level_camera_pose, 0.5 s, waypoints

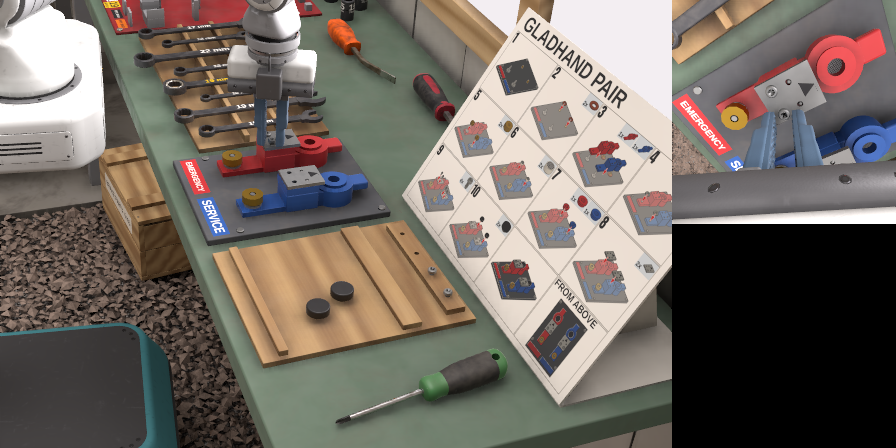R -49 705 1221, 0 100 0, 100 0 -6, 14. Base. Camera 775, 3 57 82, 100 -5 0
R488676555500600500600500494014 B500500500

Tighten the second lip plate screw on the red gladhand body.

R489676556500600500540500592014
